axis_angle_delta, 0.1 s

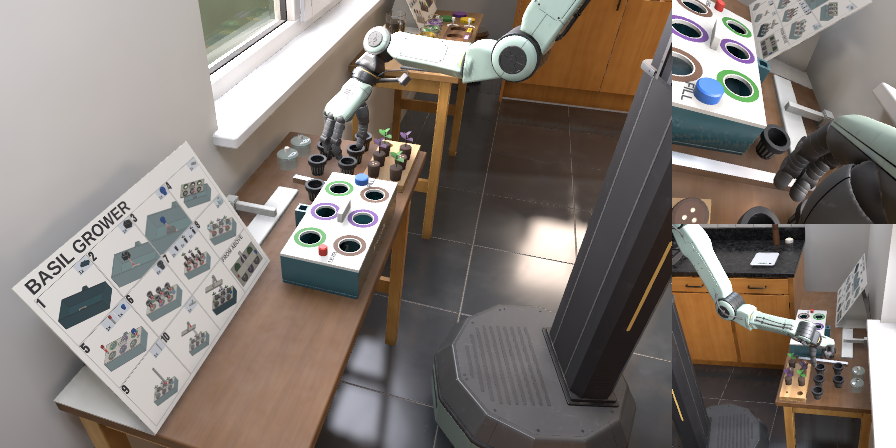R 575 -165 87, 0 1 -100, 73 68 0, 60, tips 19 16 149, 31 96 150, 8 96 150, -13 48 80. Base. Camera 539 1018 730, 5 -80 -60, -100 -5 -1

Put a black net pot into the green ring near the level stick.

position: 0.0 -0.1 -0.8; rotation: -0.49 0.15 0.86 1.2; gripper: 6.1; thumb: 0.1 -0.1 0.0; index: 0.0 0.0 0.0; middle: 0.0 0.0 0.0; ring: 0.0 0.0 0.0
